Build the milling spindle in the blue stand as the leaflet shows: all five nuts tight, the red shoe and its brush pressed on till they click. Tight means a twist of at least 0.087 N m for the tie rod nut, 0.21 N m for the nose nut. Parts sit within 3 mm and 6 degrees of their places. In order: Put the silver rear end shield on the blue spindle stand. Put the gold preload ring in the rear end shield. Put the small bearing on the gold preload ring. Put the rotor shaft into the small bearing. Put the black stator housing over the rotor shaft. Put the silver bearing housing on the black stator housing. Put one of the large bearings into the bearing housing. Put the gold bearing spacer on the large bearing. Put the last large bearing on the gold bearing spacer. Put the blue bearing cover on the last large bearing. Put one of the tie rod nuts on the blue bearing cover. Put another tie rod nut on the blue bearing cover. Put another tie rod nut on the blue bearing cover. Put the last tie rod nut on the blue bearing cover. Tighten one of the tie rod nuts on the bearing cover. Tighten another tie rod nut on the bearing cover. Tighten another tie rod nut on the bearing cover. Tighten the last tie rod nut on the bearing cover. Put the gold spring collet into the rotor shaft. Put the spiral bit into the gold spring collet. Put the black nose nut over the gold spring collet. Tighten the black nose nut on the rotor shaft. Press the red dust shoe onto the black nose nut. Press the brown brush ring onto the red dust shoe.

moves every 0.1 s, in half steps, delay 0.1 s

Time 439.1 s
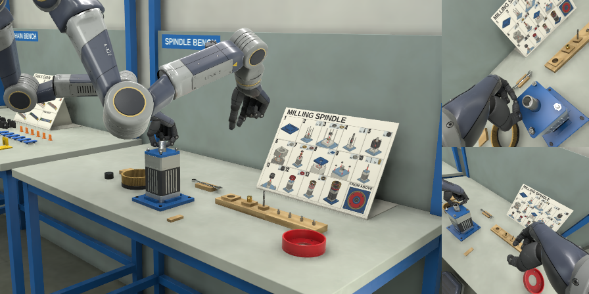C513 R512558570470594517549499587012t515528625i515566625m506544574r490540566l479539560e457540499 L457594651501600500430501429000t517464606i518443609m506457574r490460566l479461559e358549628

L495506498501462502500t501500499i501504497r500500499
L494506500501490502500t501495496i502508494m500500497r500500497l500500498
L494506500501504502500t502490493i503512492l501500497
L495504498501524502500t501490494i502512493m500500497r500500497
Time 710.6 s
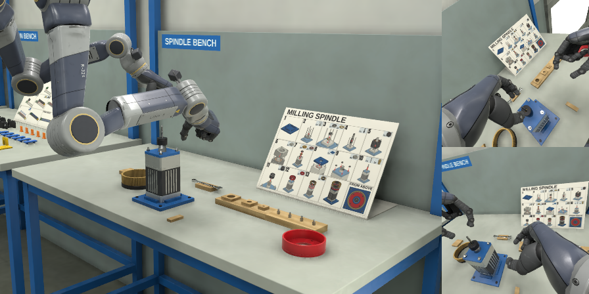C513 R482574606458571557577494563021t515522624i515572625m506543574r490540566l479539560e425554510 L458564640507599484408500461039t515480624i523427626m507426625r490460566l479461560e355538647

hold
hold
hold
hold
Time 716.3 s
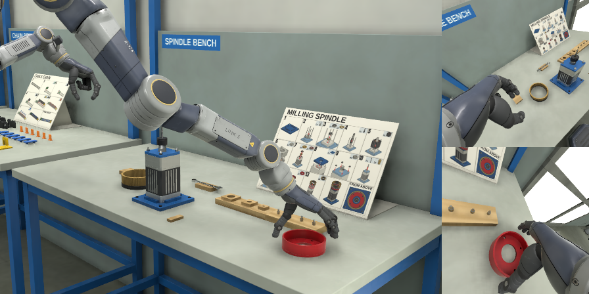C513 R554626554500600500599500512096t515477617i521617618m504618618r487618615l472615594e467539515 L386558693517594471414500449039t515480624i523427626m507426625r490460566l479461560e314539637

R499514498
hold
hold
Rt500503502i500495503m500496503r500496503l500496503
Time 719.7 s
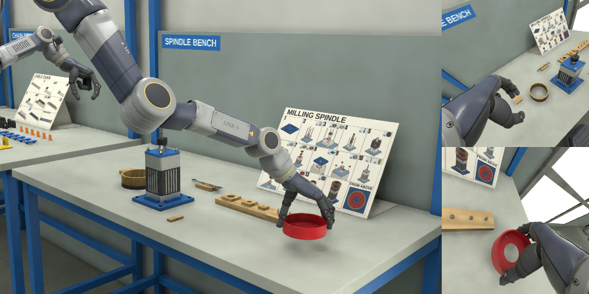C513 R553616555500600500599500513096t515487623i521606624m504605625r487602621l472601604e463540511 L387558693517594471414500449039t515480624i523427626m507426625r490460566l479461560e314539637

R435460554500486500500
R429456561500486500500
R428454563500486500500
R428456563501486502500e477512502
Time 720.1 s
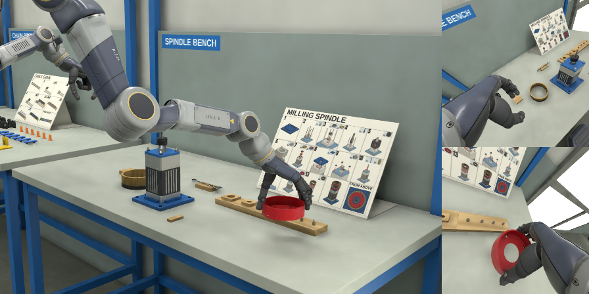C513 R538607568501600500597499523096t514487623i521606624m504605625r487602621l472601604e453546509 L386558693517594471414500449039t515480624i523427626m507426625r490460566l479461560e314538637

R427456562501486502500e486508503
R427456562500486500500
R428456563500484500500
R428456563499484503500
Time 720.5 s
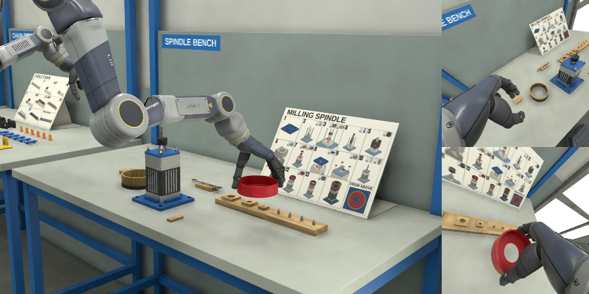C513 R522597582501600501594499533096t514487623i521606624m504605625r487602621l472601604e449548510 L387558693517594471414500449039t515480624i523427626m507426625r490460566l479461560e314538637

R429456561499486503500e507500514
R429456561500486500500e512498515
R429454561500486500500e516498520
R427454562500486500500e521496526
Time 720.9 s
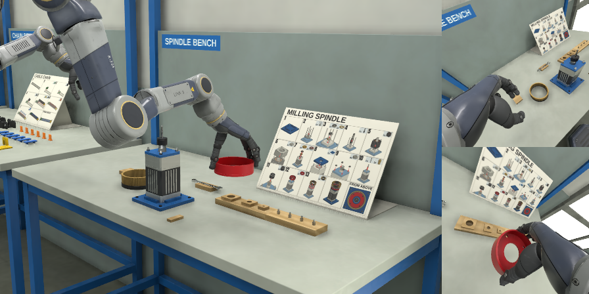C513 R509589595500600500591500542096t514487623i521606624m504605625r487602621l472601604e450548513 L386558693517594471414500449039t515480624i523427626m507426625r490460566l479461560e314538637

R429454561500486500500e526492531
R429456561501486502500e530488536
R430454563501486502500e533486543
R429454561500486500500e535484549
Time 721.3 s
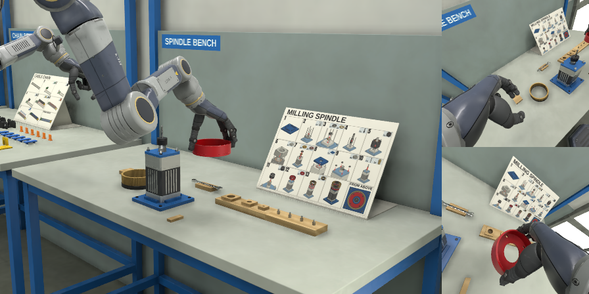C513 R491578610500600500585500552096t514487623i521606624m504605625r487602621l472601604e457546522 L386558693517594471414500449039t515480624i523427626m507426625r490460566l479461560e314538637

R429454561500484500500e536480555
R429456561501484502500e531476561
R429454561503486501500e527474567
R429454561502486499500t498532504r502491502e523472573
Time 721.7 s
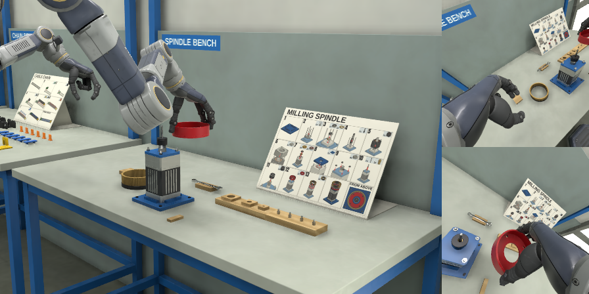C513 R477569623500600500579500561096t514487623i521606624m504605625r487602621l472601604e462543531 L386558693517594471414500449039t515480624i523427626m507426625r490460566l479461560e314538637

R429456561500486500500e518470577
R431460560500486500500e510468577
R437468554500488500500e502472568
R459502533500492500500i498484504r501493501e494490534
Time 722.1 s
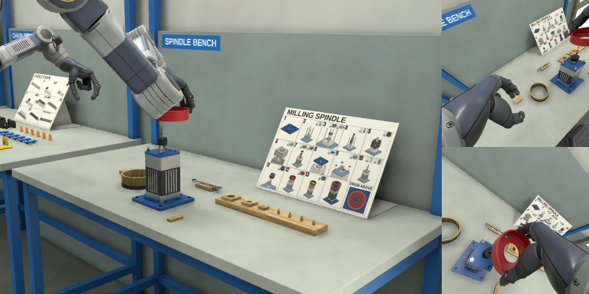C513 R462560637500600500573500569096t514487622i521605624m504605625r488602622l472601604e466536547 L386558693517594471414500449039t515480624i523427626m507426625r490460566l479461560e314538637

R483536511e489510500
R497550497e490518485
R502546495503500501500e489516483
R501542497e490514485
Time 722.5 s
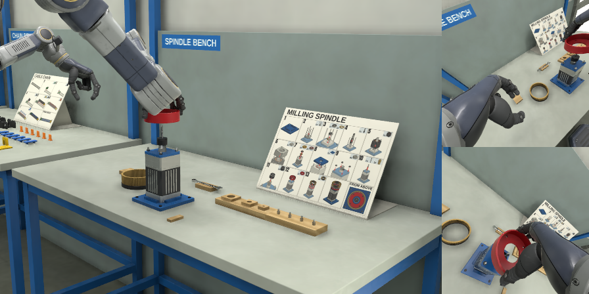C513 R456565642500600500570500571096t514487622i521606624m504605625r487602622l472601604e464536551 L386558693518594471414500449039t515480624i523427626m507426625r490460566l479461560e314539637

R501542497e489512489
R499542496t500532505e489512489
R499542496e490510491
R501540497
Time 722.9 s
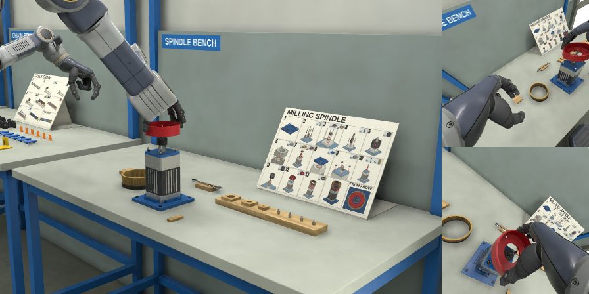C513 R456576642500600500570500571096t514486622i521606624m504605625r487602622l472601604e461540547 L386558693518594471414500449039t515480624i523427626m507426625r490460566l479461560e314538637

R500534496
R500518496
hold
hold
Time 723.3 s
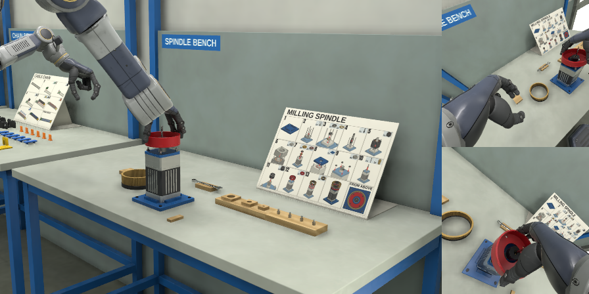C513 R456582642500600500570500571096t514486622i521606624m504605625r487601622l472601604e460541546 L386558693518594471414500449039t515480624i523427626m507426625r490460566l479461560e314539637

hold
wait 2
R502498495
hold
Rt501532505
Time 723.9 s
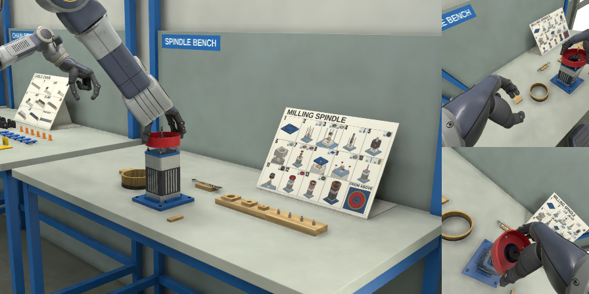C513 R457582641500600500570500571096t514486622i521606624m504605625r487601622l472601604e460541546 L386558693518594471414500449039t515480624i523427626m507426625r490460566l479461560e314539637

hold
hold
R499502496500504500500
R497504497500506500500
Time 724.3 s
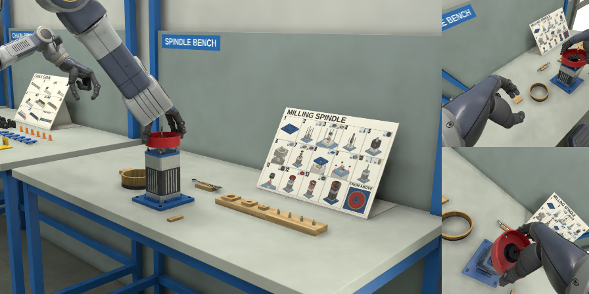C513 R457583641500600500571500570096t515486622i521606624m504605625r487601622l472601604e459541546 L386558693518594471414500449039t515480624i523427626m507426625r490460566l479461560e314539637

R497504497500504500500
R500500496
hold
hold
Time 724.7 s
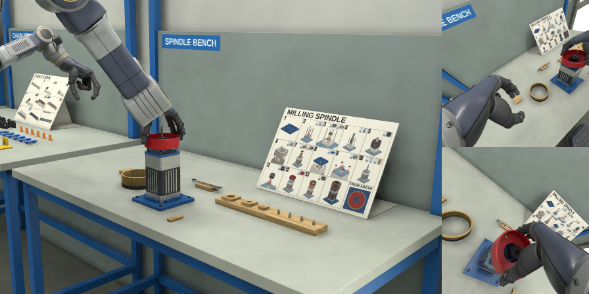C513 R456583641500600500572500569096t515486622i521606624m504605625r487601622l472601604e459542546 L386558693518594471414500449039t515480624i523427626m507426625r490460566l479461560e314539637

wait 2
R501504497
R501508497t499531505r502492501
R500510496
R499508496
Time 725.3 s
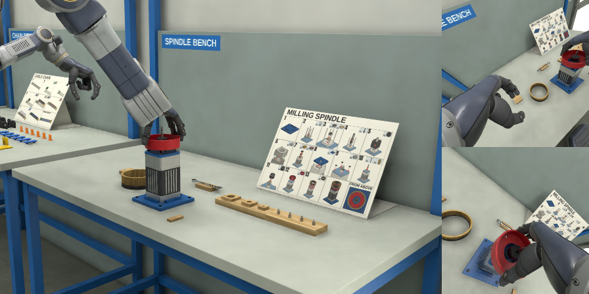C513 R457585641500600500572500569096t515486622i521606624m504604626r488601622l472601604e458542546 L386558693518594471414500449039t515480624i523427626m507426625r490460566l479461560e314539637

R499504496
hold
hold
R500502496
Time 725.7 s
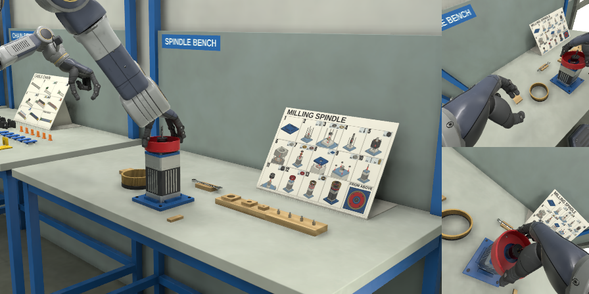C513 R456586641500600500572500569096t515486622i521606624m504604626r488601622l472601604e458542546 L386558693518594471414500449039t515480624i523427626m507426625r490460566l479461560e314539637

R500508496
R501510497
R501512497
hold
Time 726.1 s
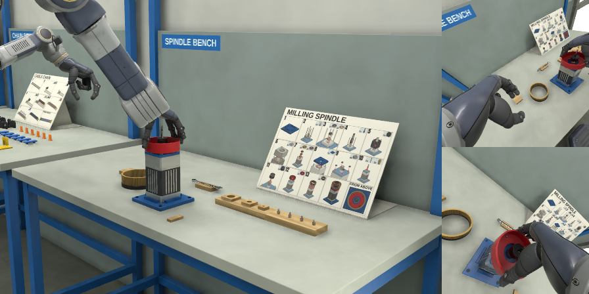C513 R456587641500600501572499569096t515485622i521605624m504604626r488601622l472601604e458542546 L386558693518594471414500449039t515480624i523427626m507426625r490460566l479461560e314538637

hold
hold
R500506496
R500500496
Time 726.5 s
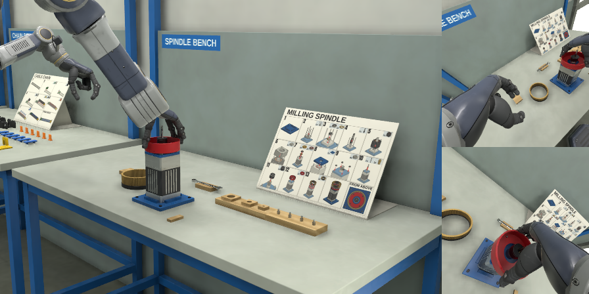C513 R457586641500600501572499569096t515485622i521605624m504604625r488601622l472601604e458542546 L386558693518594471414500449039t515480624i523427626m507426625r490460566l479461560e314538637

R499496496
R499492496
hold
R499492496
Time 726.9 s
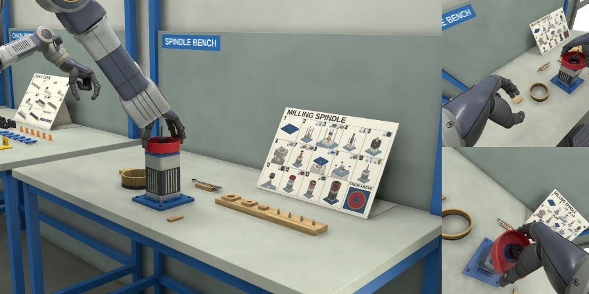C513 R456586641500600500572500569096t515486622i521605624m504604626r488601622l472601604e458543545 L386558693517594471414500449039t515480624i523427626m507426625r490460566l479461560e314539637

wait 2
R499494498
R499498498t498523505i499489503m500491501r501494501
Rt499508502i500496501m500497500r500498500
Rt500499500i500501500m500501500r500501500l500501499
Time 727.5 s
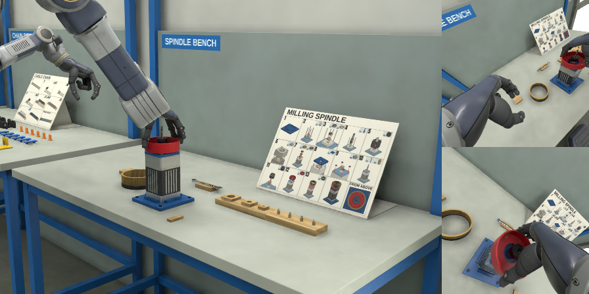C513 R456586641500600501572500569096t514485622i521606624m504604626r487601622l472601604e458543546 L386558693518594471414500449039t515480624i523427626m507426625r490460566l479461560e314539636

Rt500498499i500502499m500502500r500502500l500502498
Rt500497498i500503498m500503499r501503500l500504498
Rt500495498i500503498m500505498r500504500l500505497
R500502494t500492495i500507495m500511494r500512495l500510494
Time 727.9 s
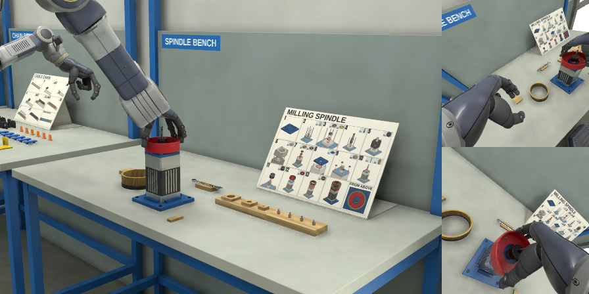C513 R457586642500600501572500569096t515481620i521608623m504608625r488604622l472605602e458542546 L386558693518594471414500449039t515480624i523427626m507426625r490460566l479461560e314538637

Rt499495496i500513490l500508494
Rt500498497r500510495
Ri500504497m500502498r500505497l500504497
Rt501500500i500499502l500504497
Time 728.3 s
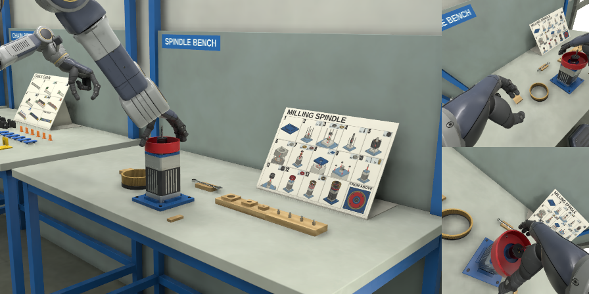C513 R456586641500600500572500569096t514477616i521619615m504617619r487617616l472611597e458543546 L386558693518594471414500449039t515480624i523427626m507426625r490460566l479461560e314539637

Rt501500500
hold
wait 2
Lt500506501i501491499m499497500r500500501
Lt499525501i500474497m499482500r499498515l500501505
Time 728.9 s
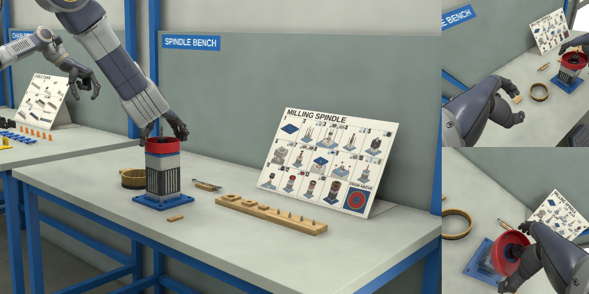C513 R457586641500600500572500569096t515477617i521617618m504617619r487617615l472614595e458543546 L386558693518594471414500449040t515481624i524425626m507426625r490460566l479461560e314539637

Lt499542493i499456489m499462494r496476541l499494529
Lt500544486i497458486m498455488r494436545l494461545
Lt499533482i497469484m498463485r496419524l490420523
Lt500518487r499438501l490423498
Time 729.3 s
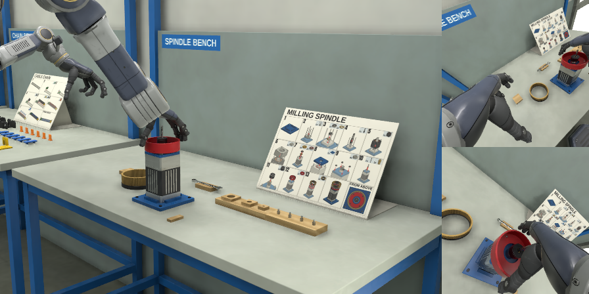C513 R457586641500600500572500569096t515477617i521617618m504617619r487617615l472614595e458543546 L386558693518594471414500449096t514529614i521377612m505380615r485405616l473425606e314539637

Lt501507493m499490493r503472492l496451479
Lt502502497r503486493l500484486
R499494496 L502502495500498500500t501497503i500503503m500505504r502498502l503501501
R499472496 L514518493501496504500t500496504i500504504m500505504r500500503
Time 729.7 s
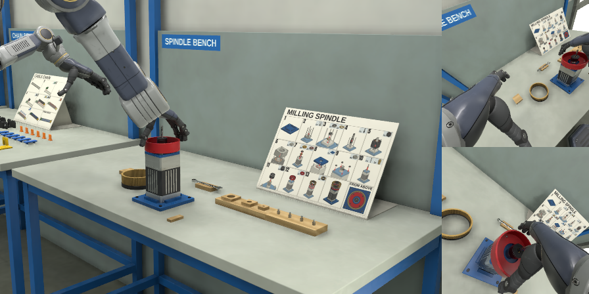C513 R456586641500600500572500569096t515477617i521617618m504617619r487617615l472614595e458543546 L387559693518594471414500449096t515535607i521371607m504371610r488372607l470377586e314539636

R504450494e517486506 L530538489504496505500t500496504m500505504r500504504
R519442476503498501500e522492483 L546556485508494505500t500495504i500505504m500504503r500504502
R536446453504494505500e517502453 L556568483511490507500i500505504
R551460430505492509500e504514424 L561574479512490508500i500502501m500499500
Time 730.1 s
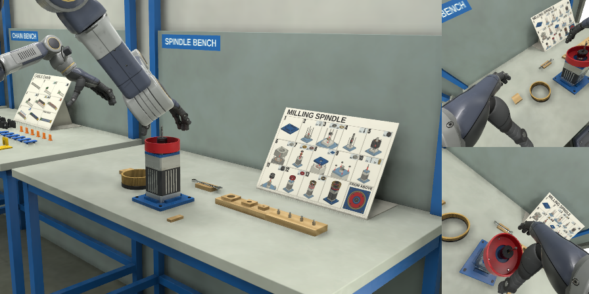C513 R460575637498600502571500571096t515477617i521617618m504617619r487617615l472614595e461542541 L395571691515596476417499444096t515529613i521377613m504378615r488377611l471381591e319543632

R562472419505492509500e492518409 L563576479512490508500t500496502i500503502m500501501
R564480414505490509500e483518410 L561578479512490508500t500499500i500500501
R565482416505490509500e479512416 L559578482512490508500t500497501i500503502
R563482419508490510500e478506423 L560580484512490508500t500501499i501500500
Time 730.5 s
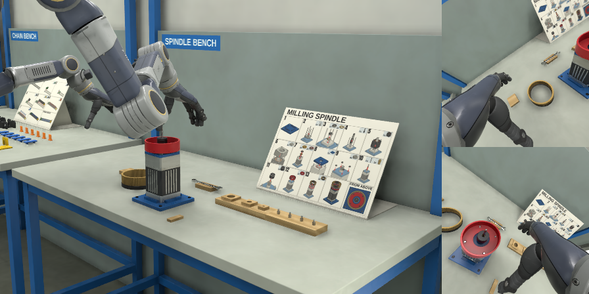C513 R474570619491599507566501576096t515477617i521617618m504617619r487617615l472614595e457546521 L409588687510598485421498438096t515526614i521379615m504379616r488378611l471381591e326548628

R565480418508490510500e481500432 L560580484512490508500
R565480416505490509500e488496440 L562580483512490508500m500499500
R565480416505492509500e495490446 L560578484514490508500i500499500
R565480416505492509500 L558574483513490506500
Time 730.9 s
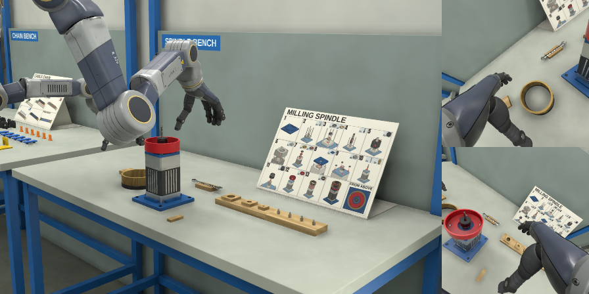C513 R487565602484598511560501580096t515477617i521617618m504617619r487617615l472614595e453545507 L422606684504600493426498433096t514527614i522379614m504378616r488378611l471381591e334549629

R565480416505490509500 L552568485511490507500
R563480417506490511500 L541554489508492505500
R563482419506490511500 L528536494505494502500
R560482422507490508500e520472467 L512518498
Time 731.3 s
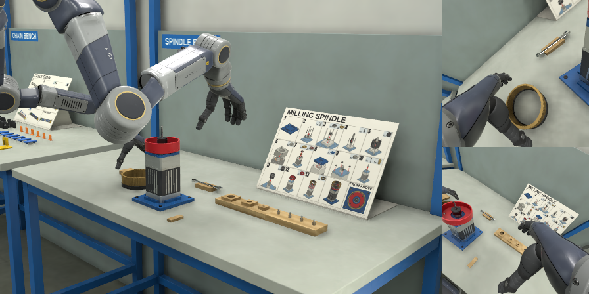C513 R502561584476596515554501584096t515477617i521617618m504617619r487617615l472614595e454541499 L432618682500600499430499429096t514527614i521378614m504378616r488378611l471381591e343549631

R552482429507492506500 L502504499502498499500
R541484444504494505500
R528488460502496506500
R512494481
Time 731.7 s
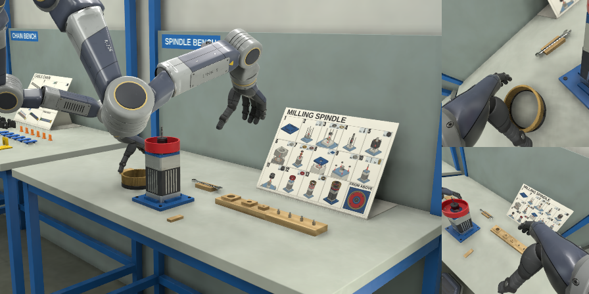C513 R511558571471594517549500587096t515477617i521617618m504617619r487617615l472614595e458537494 L432618682500600500430500428096t514527614i521378614m504378616r488378611l471381591e344549631

R502498495
hold
hold
hold
hold
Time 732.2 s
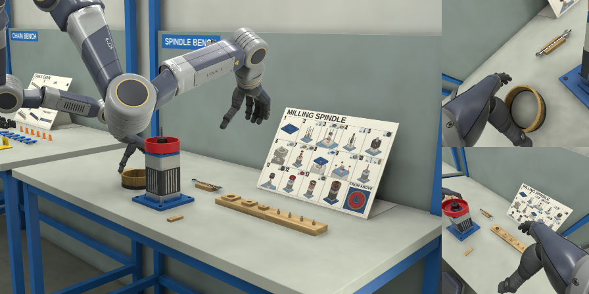C513 R512558570470594517549500587096t515477617i521617618m504617619r487617615l472614595e458536494 L432618682500600500430500428096t514527614i521378614m504378616r488378611l471381591e344549631

R496500500
R494500502 L496500501
hold
hold
hold
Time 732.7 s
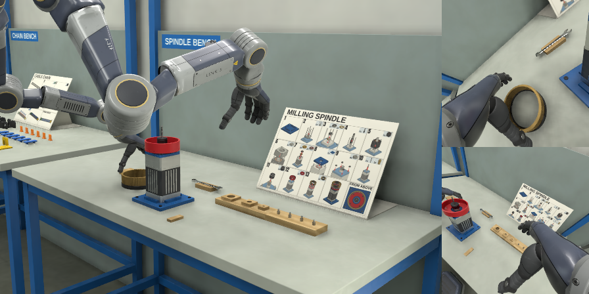C513 R512558571470594517549500587096t515477617i521617618m504617619r487617615l472614595e458536494 L432619682500600500430500428096t514527614i521378614m504378616r488378611l471381591e344549631

L497516499
L497534499
R497500499 L497536499
L498526501
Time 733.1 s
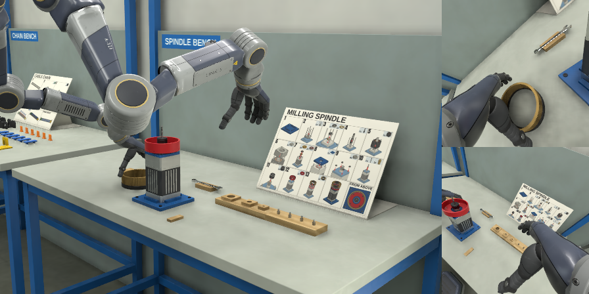C513 R512558571470594517549500587096t515477617i521617618m504617619r487617615l472614595e458537494 L432624682500600500430500428096t514527614i521378614m504378616r488378611l471381591e345549632

L496514501
hold
hold
Lt501497502i500506504m500505503r500503503l500504504
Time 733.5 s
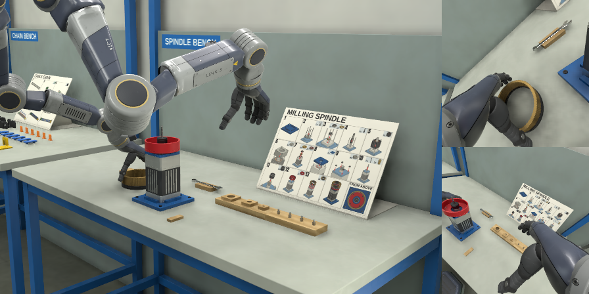C513 R512558571470594517549500587096t515477617i521617618m504617619r487617615l472614595e458537494 L432626682500600500430500428096t514527614i521378614m504378616r488378611l471381591e346549632

Lt501496503i500507504m500506504l500505505
Lt501496503i500507504m500506504r500504503
Li500506504m500505504r500505504l501505504
Lm500505503r500505503l501505504
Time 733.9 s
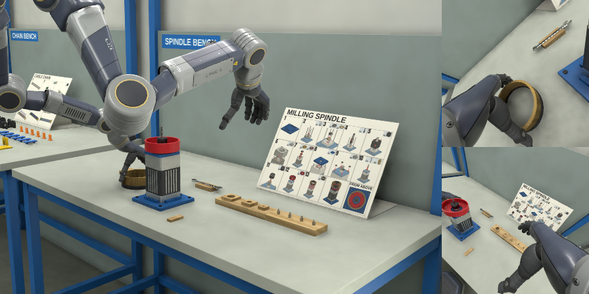C513 R512558571470594517549500587096t515477617i521617618m504617619r487617615l472614595e458537494 L432626682500600500430500428096t515523617i521386619m504384620r488382615l472387596e346549632

Lt500498501i500504503m500506503r500505503l500505504
Lt500497502i500501500m500506503r500506503l500504503
Lt500496502m500505503r500505503l500507505
Lt500498501m500505502r500504503l500507504
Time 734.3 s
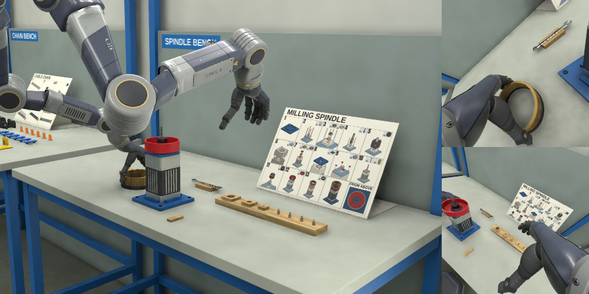C513 R512558571470594517549500587096t515477617i521617618m504617619r487617615l472614595e458537494 L432626682500600500430500428096t515521619i521388621m504391624r488389619l472393601e346549632

Lt500502499m500505501r500504502
Lt500494502i500502501m500502500r500505502l500501500
Lt500481505i499508503m500505501
Lt500468506i499515504m500508501
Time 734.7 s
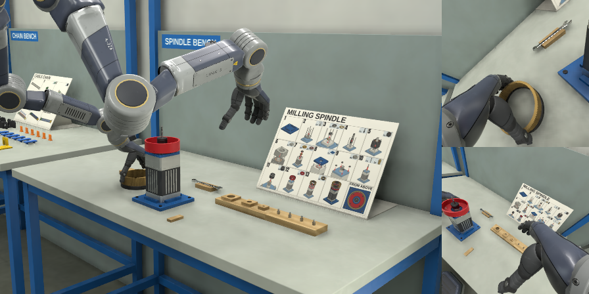C513 R512558571470594517549500587096t515477617i521617618m504617619r487617615l472614595e458537494 L432626682500600500430500428096t515517620i521389621m504392625r488394622l472398603e346549632

Lt500468505i499517505m500512502l500499500
Lt500472504i500518505m501516502r500505501
hold
hold
L499486498i499518505r500505501
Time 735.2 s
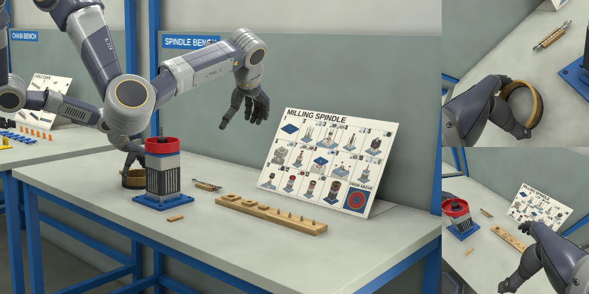C513 R512558571470594517549500587096t515477617i521617618m504617619r487617615l472614595e458537494 L432626682500600500430500428096t516513622i521389621m504391625r488395622l472397603e346549632

L499468498t499473503
L497450499e485500501
L497440499t497474503e484498504
L497432499e489498504
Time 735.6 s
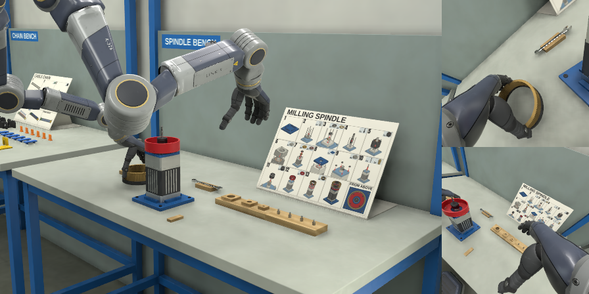C513 R512559571470594517549500587096t515477617i521617618m504617619r487617615l472614595e458537494 L432618682500600500430500428096t517513622i521388621m503390625r488394622l472397603e343549631

L497432499
L498444501t496474502i499520505r501506501
L498460501
L498478501t495475502r501507502
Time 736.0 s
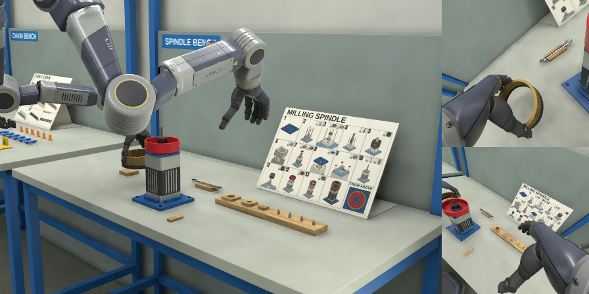C513 R512558571470594517549500587096t515477617i521617618m504617619r487617615l472614595e458537494 L432606682500600500430500428096t517513622i521388620m503389624r487394621l472397603e341549631

hold
L497498499
Lt494476502i500522506m502519502
L497494499
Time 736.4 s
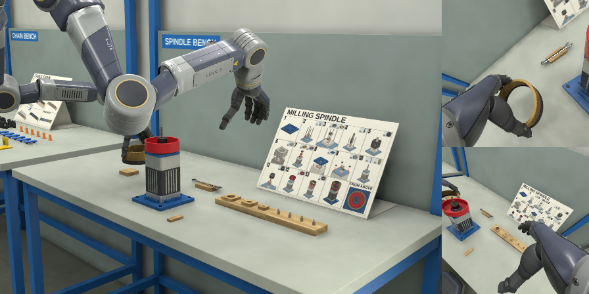C513 R512558571470594517549500587096t515477617i521617618m504617619r487617615l472614595e458537494 L432604682500600500430500428096t516512623i521387620m503389624r488393621l472397603e341549631

L497472499
L498444501t494477502r501507502
L498418501
L497400499e499484532
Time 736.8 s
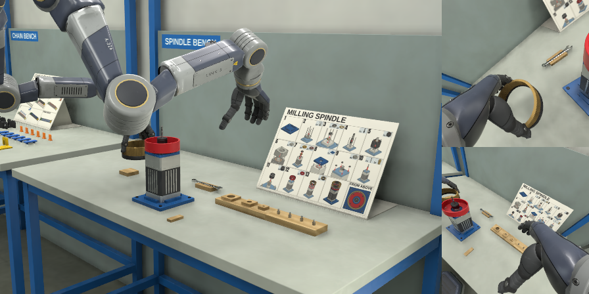C513 R512558571470594517549500587096t515477617i521617618m504617619r487617615l472614595e458537494 L432596682500600500430500428096t514513622i522388620m504389624r488393621l472397603e341548633

L497392499e503478542
L500392496t497478502r500508502e508476544
L509400479e517476541
L521412460e529476536
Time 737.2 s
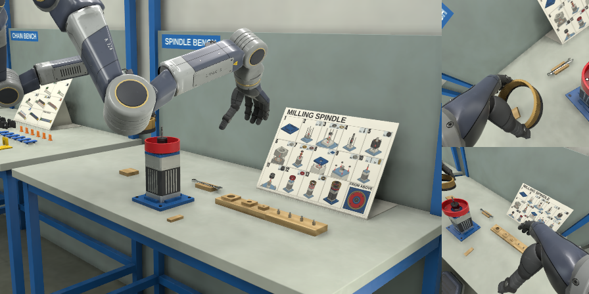C513 R512558571470594517549500587096t515477617i521617618m504617619r487617615l472614595e458537494 L432573682500600500430500428096t514513622i522388620m504389624r488393621l472397603e342544641

L536442435e539484524
L548470416e545492511
L552484406t498479502i498522506m501520502r500509502e553494504
L552486406e556490502
